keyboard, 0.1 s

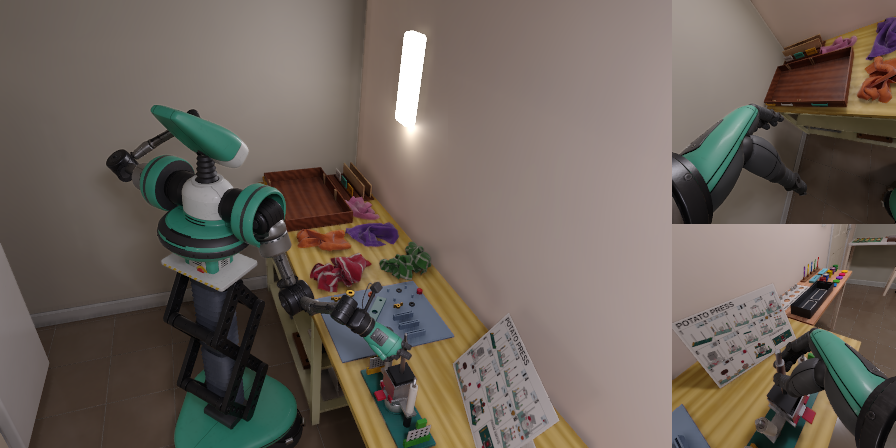R 232 961 926, 55 74 40, 59 0 -81, 6, tips 15 35 124, 24 54 126, 6 58 125, -10 42 56, -22 42 51. L -469 794 1834, 0 100 0, -50 0 -87, 96, tips 15 12 123, 21 -106 124, 4 -106 125, -13 -107 122, -28 -104 102. Base. Camera 2044, 2 52 86, 100 -4 0

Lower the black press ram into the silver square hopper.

R> f3 x6
